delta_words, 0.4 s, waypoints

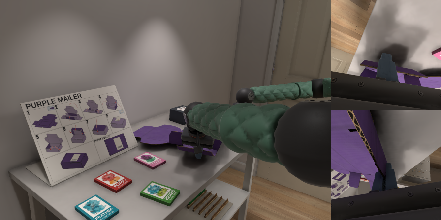R 307 468 1134, -47 76 -45, 87 33 -36, 3. L 143 454 872, 15 90 41, -95 1 33, 0. Base. Camera 1347, 1 31 95, 100 -4 0

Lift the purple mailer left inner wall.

R right 9 down 4 near 9 tipaway 5 cw 2 tipleft 11 close 3 L right 24 up 58 away 57 tipaway 2 tipright 1 B499500500
